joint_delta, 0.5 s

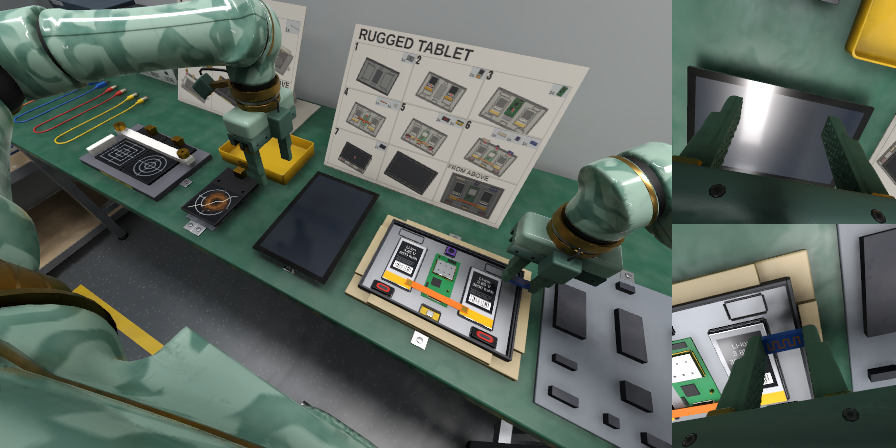R joints 90 34 -85 104 -136 111 33, 493 -134 855, -1 0 -100, 0 -100 0, 31. L joints 111 67 -95 116 130 -111 -5, 455 321 934, 0 0 -100, 100 1 0, 66. Torso joints 238. Base. Camera 175 36 1264, 53 29 -80, 49 -87 0

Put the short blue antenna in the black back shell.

R505437497420498490488469 L500500500500500501499500
